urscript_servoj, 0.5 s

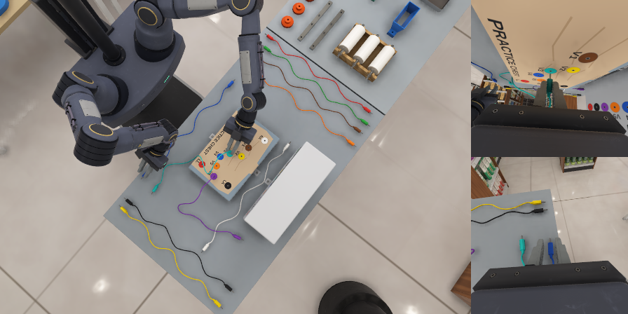R joints -2 53 10 121 -78 79 -4, 350 -283 907, -4 -76 -64, -100 6 0, 22. L joints 21 63 40 84 -16 33 -72, 566 -7 940, 11 -72 -68, 99 16 0, 11. Torso joints 576. Base. Camera 717 -156 2131, -10 12 -99, 78 62 -1
servoj([-0.0345, 0.9169, 0.1784, 2.1165, -1.3674, 1.3817, -0.0636]) # right
rq_move(204) # right
servoj([0.3585, 1.1050, 0.6959, 1.4740, -0.2706, 0.5768, -1.2491]) # left
rq_move(230) # left
set_torso([0.576])
set_base([0.000, 0.000, 0.0000])

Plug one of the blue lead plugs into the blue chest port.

servoj([-0.0223, 1.0146, 0.1440, 2.0821, -1.4159, 1.3443, -0.0131]) # right
rq_move(255) # right
servoj([0.3613, 1.1474, 0.6814, 1.4598, -0.2827, 0.5581, -1.2669]) # left
rq_move(255) # left
